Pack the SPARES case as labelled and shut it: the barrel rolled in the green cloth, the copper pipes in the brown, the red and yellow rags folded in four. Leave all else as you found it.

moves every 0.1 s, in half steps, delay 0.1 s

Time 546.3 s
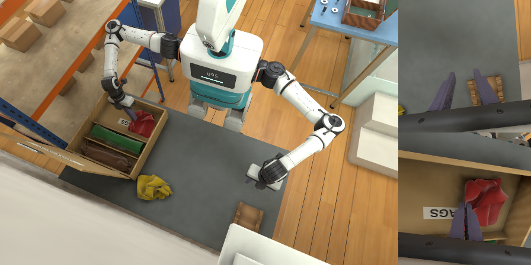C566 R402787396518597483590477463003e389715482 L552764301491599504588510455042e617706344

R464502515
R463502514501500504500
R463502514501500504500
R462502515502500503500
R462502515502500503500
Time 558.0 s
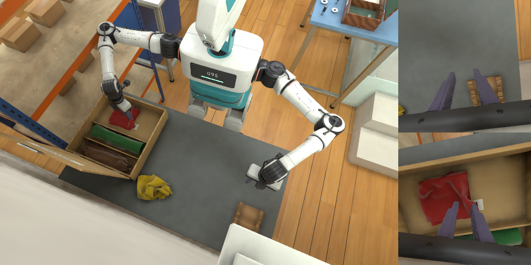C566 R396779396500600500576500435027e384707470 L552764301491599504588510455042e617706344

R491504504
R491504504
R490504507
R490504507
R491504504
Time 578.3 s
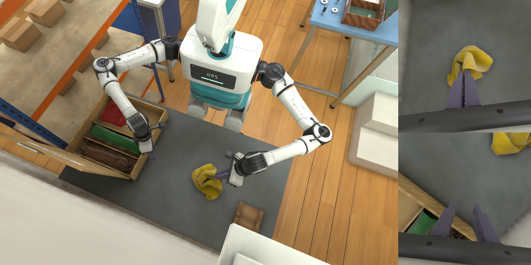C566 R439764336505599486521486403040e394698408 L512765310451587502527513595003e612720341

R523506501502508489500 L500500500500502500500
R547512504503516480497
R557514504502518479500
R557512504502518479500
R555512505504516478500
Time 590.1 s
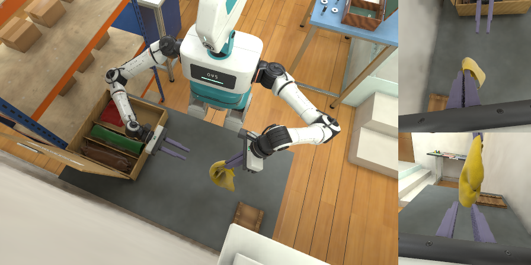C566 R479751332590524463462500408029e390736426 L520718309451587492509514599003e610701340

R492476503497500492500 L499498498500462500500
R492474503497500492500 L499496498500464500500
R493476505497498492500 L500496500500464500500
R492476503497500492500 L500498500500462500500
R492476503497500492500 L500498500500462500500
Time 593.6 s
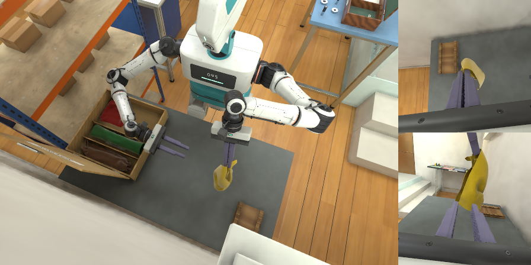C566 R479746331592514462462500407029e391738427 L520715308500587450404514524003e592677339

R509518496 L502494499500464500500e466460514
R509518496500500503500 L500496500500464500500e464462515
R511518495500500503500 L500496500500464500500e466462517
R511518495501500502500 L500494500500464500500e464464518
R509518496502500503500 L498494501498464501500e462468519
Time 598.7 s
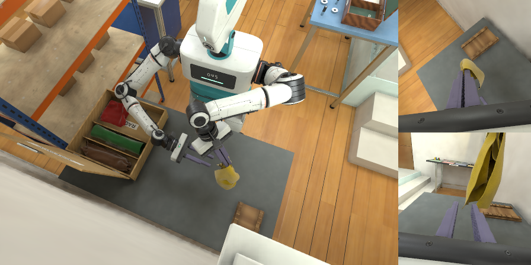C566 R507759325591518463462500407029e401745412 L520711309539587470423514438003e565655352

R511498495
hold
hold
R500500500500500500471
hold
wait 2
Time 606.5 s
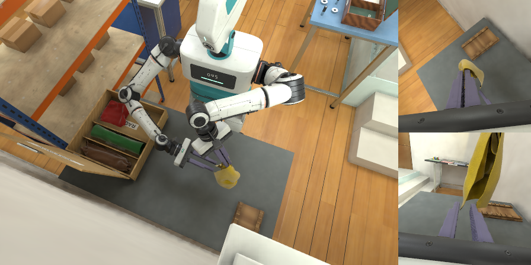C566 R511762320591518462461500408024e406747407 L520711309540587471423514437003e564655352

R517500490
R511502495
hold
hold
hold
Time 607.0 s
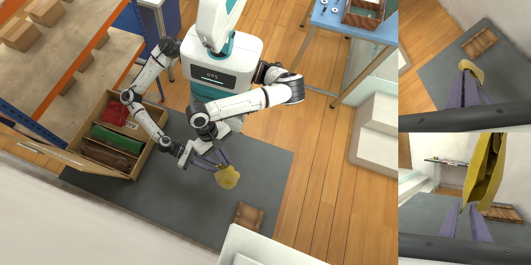C566 R514763319591518462461500408024e408747405 L520711309540587471423514437003e564655352

hold
hold
R503498500
R506498501500500500490
R506498501500500500476
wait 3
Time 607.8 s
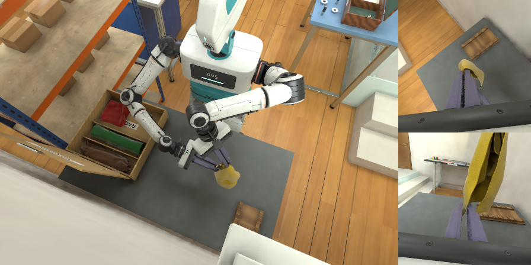C566 R515762319591518462461501408002e408747404 L520711309540587471423514437003e564655352

hold
hold
hold
hold
hold
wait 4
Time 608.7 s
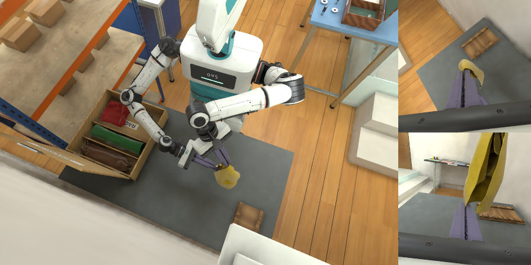C566 R515762319591518462461500408002e408747404 L520711309540587471423514437003e564655352

hold
R498504501
R498508501
R500510503
R500512503
R498512504
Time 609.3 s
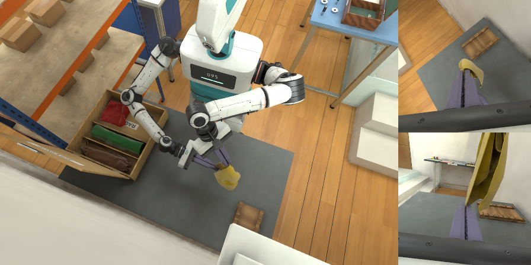C566 R515764319591518462461500408002e408748405 L520711309539587471423514437003e564655352

R498510504
R498512504
R498512504
R500510503
R500510503
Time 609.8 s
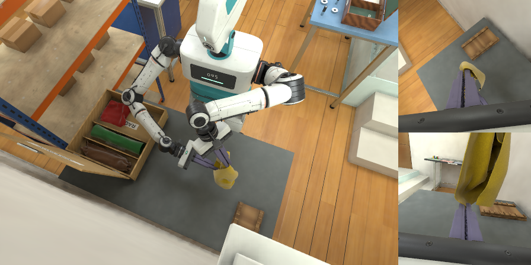C566 R514767320591518462461500408002e409750406 L520711309540587471423514437003e564655352

R500512503
R497512502
R497510502
R497510502
R498508501
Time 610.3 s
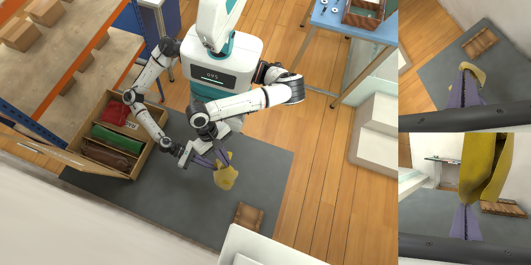C566 R514770321591518462461500408002e409752408 L520711309539587471423514437003e564655352

R500502500
hold
hold
hold
R500500500
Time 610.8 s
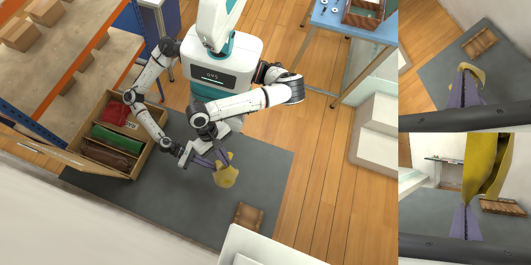C566 R514771321591518462461500408002e409752408 L520711309540587471423514437003e564655352

hold
hold
hold
hold
hold
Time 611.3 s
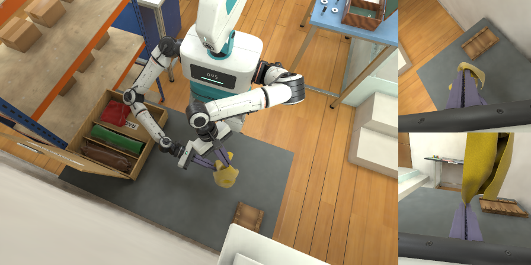C566 R514771321591518462461500408002e409752408 L520711309540587471423514437003e564655352

hold
hold
hold
hold
hold
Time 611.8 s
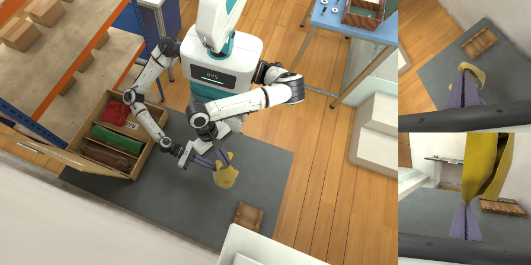C566 R514771321591518462461500408002e409752408 L520711309540587471423514437003e564655352

hold
hold
hold
hold
hold
hold
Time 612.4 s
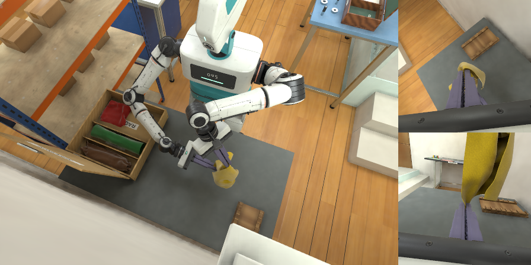C566 R514771321591518462461500408002e409752408 L520711309540587471423514437003e564655352

hold
L500500500500500500490
hold
hold
hold
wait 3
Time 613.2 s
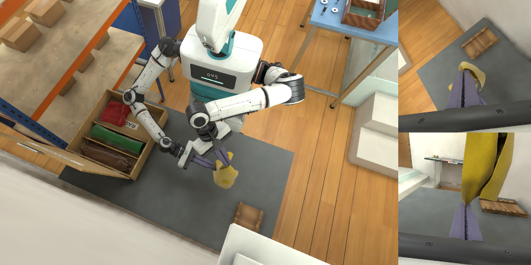C566 R514771321591518462461500408002e409752408 L520711309539587471423514437002e564655352

hold
hold
hold
hold
hold
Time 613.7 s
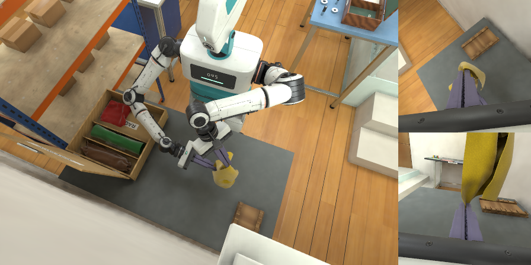C566 R514771321591518462461500408002e409752408 L520711309539587471423514437002e564655352

hold
hold
hold
hold
hold
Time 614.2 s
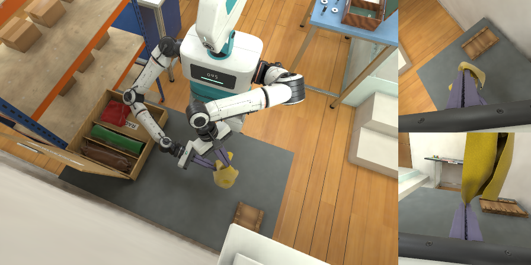C566 R514771321591518462461500408002e409752408 L520711309539587471423514437002e564655352

hold
R500500500500500500528
hold
hold
hold
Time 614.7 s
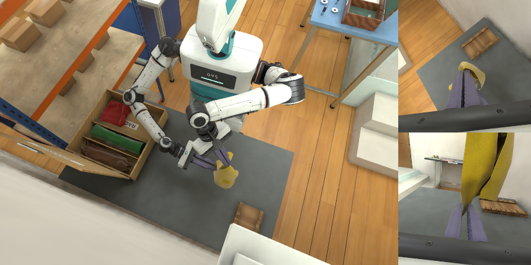C566 R514771321591518462461500408023e409752408 L520711309539587471423514437002e564655352

hold
hold
hold
hold
hold
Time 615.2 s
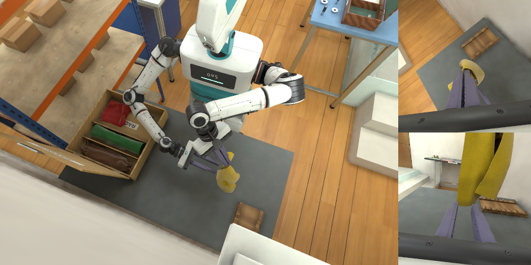C566 R514771321591518462461500408030e409752408 L520711309539587471423514437002e564655352

hold
R496500501
R483500504
R470498509
R465498513
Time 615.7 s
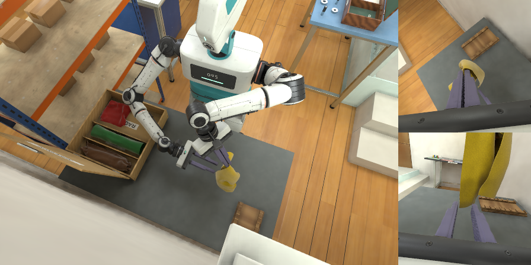C566 R511771322591518462461500408030e408752409 L520711309539587471423514437002e564655352

R465498513
R465498510
R467496509497498500500
R471488504
R475478496500500500500
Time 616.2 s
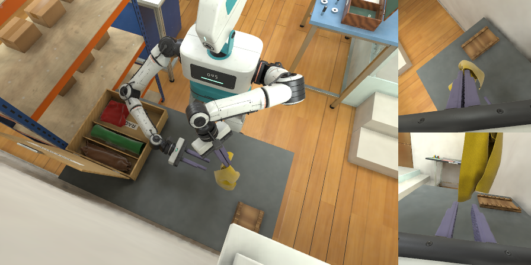C566 R502770325591517462462500408030e404752415 L520711309539587471423514437002e564655352

R477474492
R477472492
R477472492
R479476495
R488486496
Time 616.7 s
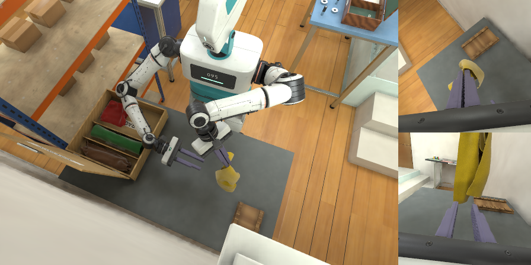C566 R495762323591517462462500408030e401748416 L520711309539587471423514437002e564655352

hold
hold
hold
hold
hold
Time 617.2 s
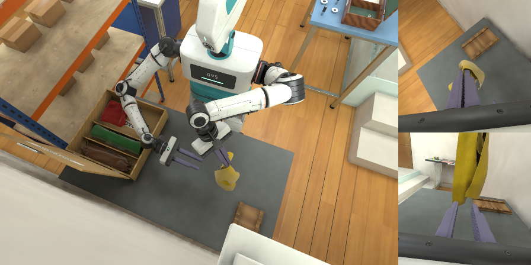C566 R494761323591517462462500408030e400747416 L520711309539587471423514437002e564655352

hold
hold
hold
hold
hold
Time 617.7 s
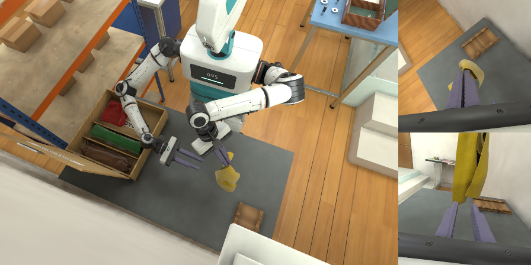C566 R494761323591517462462500408030e400747416 L520711309539587471423514437002e564655352

hold
hold
hold
hold
hold
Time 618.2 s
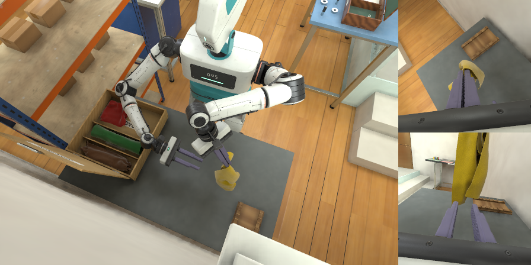C566 R494761323591517462462500408030e400747416 L520711309539587471423514437002e564655352

hold
hold
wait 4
R495470506499500496500
R489442515497500492500e482480513
R484432519497500492500
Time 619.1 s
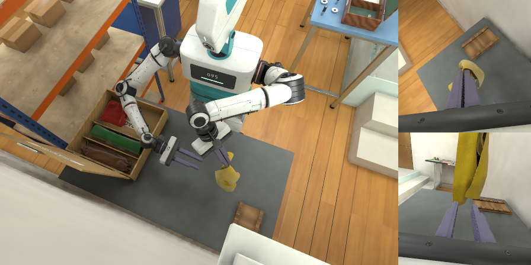C566 R494759323591516462462500408030e399746416 L520711309539587471423514437002e564655352

R486432518497500492500
R487430516496498491500
R486432518496498491500
R486432518496500491500
R487436516497500492500
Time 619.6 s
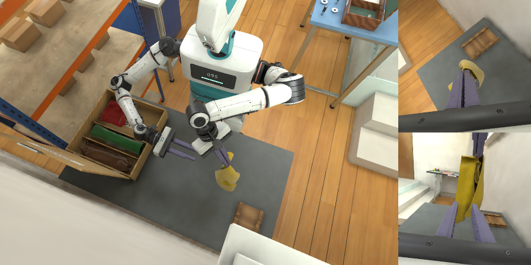C566 R490740328592508462462500408030e394741421 L520711309539587471423514437002e564654352

R494460512498498494500
R498486504
hold
hold
R508496497 L502500499497488502500
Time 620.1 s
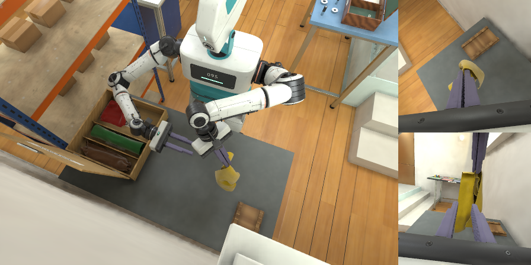C566 R488731330593504462462500407030e393739423 L520711309539587471423514437002e564654352

R517492493 L502500499495474503500
R521490492 L502502499495468503500
R520492493500502500500 L500502500495468503500
R520490493 L501500502496470505500
R520490493 L501500502496470505500
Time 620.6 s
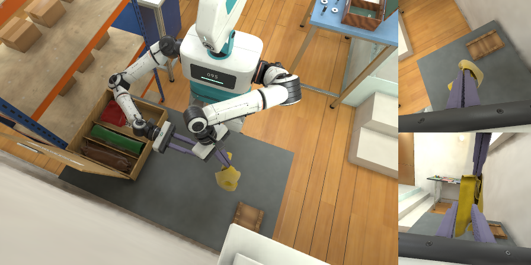C566 R492730329592503462462500407030e394739420 L520712309543587477438509422002e561655352

R520492493 L500502500495468503500
R520490493 L500504500495468503500
R519488492 L500502500495470503500
R520490493 L500500500496470505500
R520492493 L500500500496470505500
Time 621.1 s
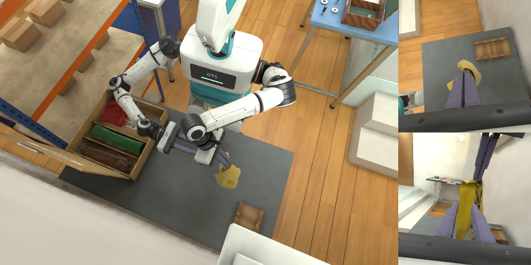C566 R498727327592503462462500408030e395737415 L520712309545588486463504407002e557657351

R520490493 L500502500495470503500
R517490493 L500502500495468503500
R518490494 L499502498496470505500
L500502500498482504500
L500500500
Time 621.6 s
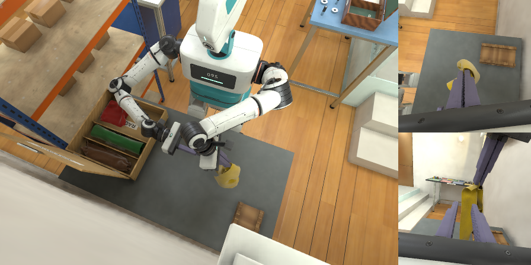C566 R503724325592503462462500408030e397735411 L520712309543590496492499400002e555659350

R500500500
hold
hold
hold
hold
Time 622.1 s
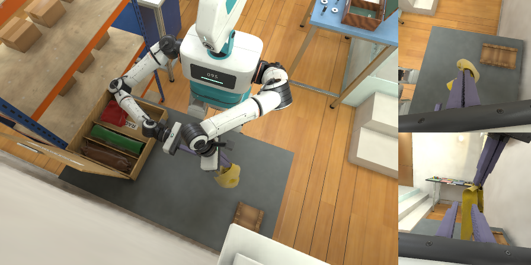C566 R503724325592503462462500408030e397735410 L520712309543590496494498400002e555659350

hold
hold
hold
hold
hold
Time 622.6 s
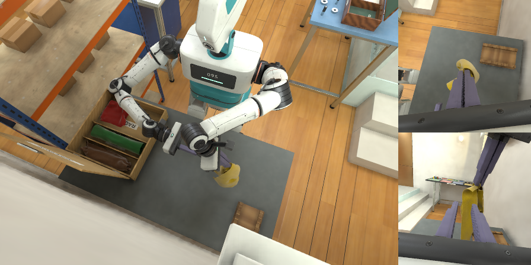C566 R503724325592503462462500408030e397735410 L520712309543590496494498400002e555659350

hold
hold
hold
hold
R519500492
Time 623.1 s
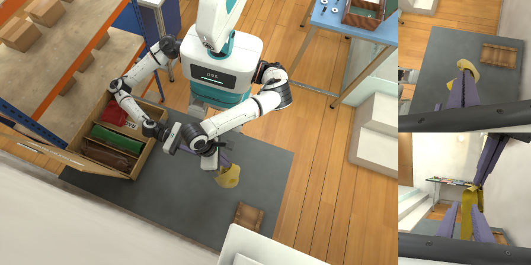C566 R503724325592503462462500408030e397735410 L520712309543590496494498400002e555659350

R540500484
R549500480e522488462
R545500480
R536498485
R526500489
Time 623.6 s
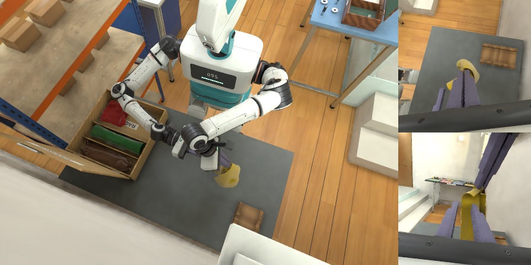C566 R514724321592503462462500407030e402734403 L520712309543590496494498400002e555659350

R521500492
R521500492
R521500492
R519500492
R511500495
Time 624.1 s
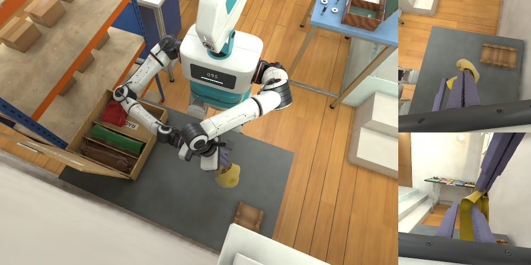C566 R520724318592503462462500408030e406733398 L520712309543590496494498400002e555659350

hold
hold
R501500502500500500470
hold
R500500500
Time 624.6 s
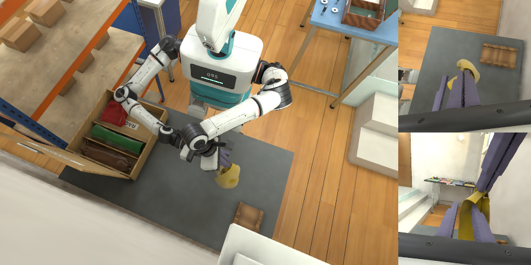C566 R521724318592503462462500408030e407732397 L520712309543590496494498400002e555659350

hold
hold
hold
hold
hold
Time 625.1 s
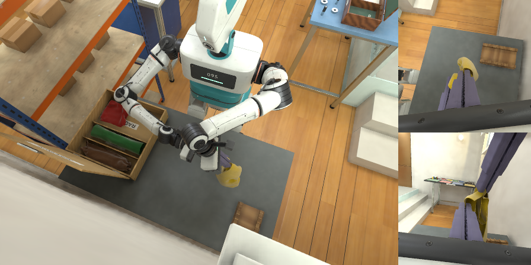C566 R521724318592503462462500408002e407732397 L520712309543590496494499400002e555659350

hold
hold
hold
hold
hold
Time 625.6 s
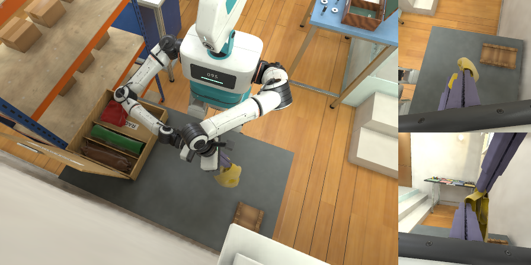C566 R521724318592503462462500408002e407732397 L520712309543590496494499400002e555659350

hold
hold
hold
hold
hold
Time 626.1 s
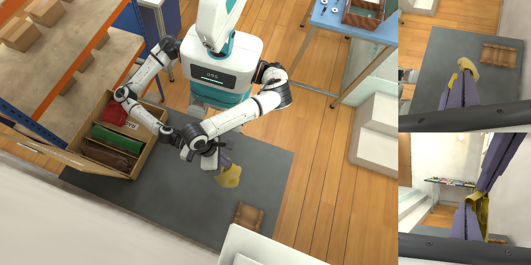C566 R521724318592503462462500408002e407732397 L520712309543590496494499400002e555659350

hold
hold
hold
hold
hold
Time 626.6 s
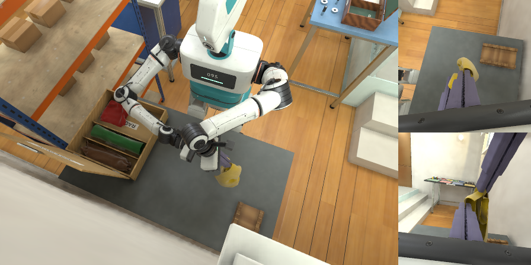C566 R521724318592503462462500408002e407732397 L520712309543590496494499400002e555659350

hold
hold
hold
L500500500500500500507
hold
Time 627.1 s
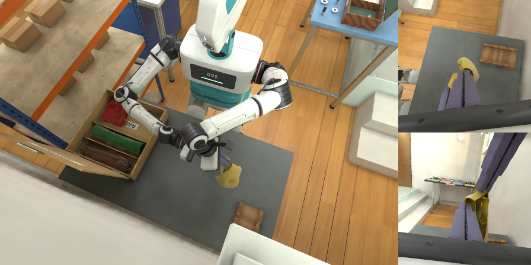C566 R521724318592503462462500408002e407732397 L520712309543590496494499400002e555659350

hold
L500500500500500500507
hold
hold
hold
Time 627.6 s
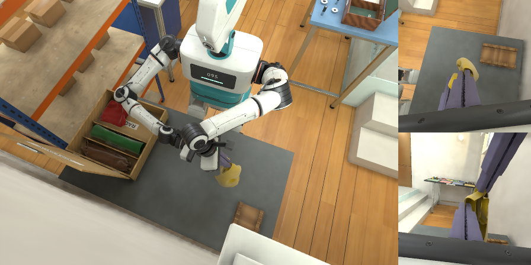C566 R521724318592503462462500408002e407732397 L520712309543590496494499400003e555659350

R500504503
R498506504
R496508505
R497510507
R497512507
R497510507
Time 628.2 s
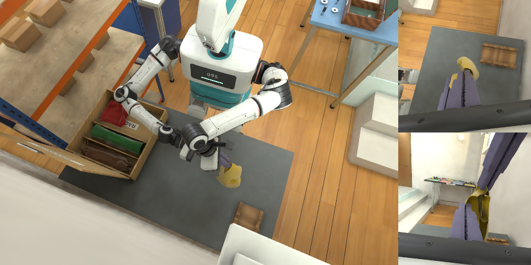C566 R520725319592503462462500408002e406734398 L520713309543590496494499400003e555659350

R497510507
R497512507
R499512508
R500512510 L500498497499500498500
R500514510 L500496497
